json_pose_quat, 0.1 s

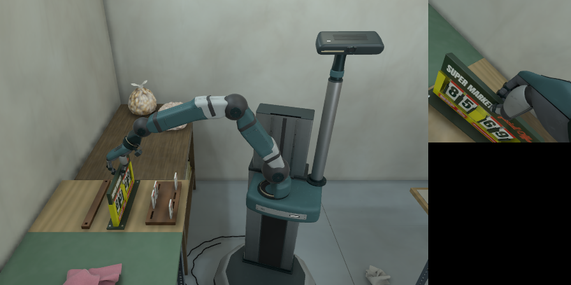R 289 -604 1015, 1 -4 -100, 33 -94 4, 7, tips 16 35 124, 20 57 125, 4 57 125. Base. Camera 1177 106 1803, -81 -27 -52, -31 95 -1
{"arm": {"position": [0.289, -0.604, 1.015], "rotation": [0.020, 0.986, 0.168, 0.004], "gripper": 0.007, "thumb": [0.016, 0.035, 0.124], "index": [0.020, 0.057, 0.125], "middle": [0.004, 0.057, 0.125]}, "base": [0.000, 0.000, 0.000]}

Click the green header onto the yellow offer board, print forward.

{"arm": {"position": [0.289, -0.604, 1.010], "rotation": [0.014, 0.986, 0.167, 0.002], "gripper": 0.000, "thumb": [0.020, 0.070, 0.107], "index": [0.020, 0.034, 0.115], "middle": [0.005, 0.045, 0.119]}}
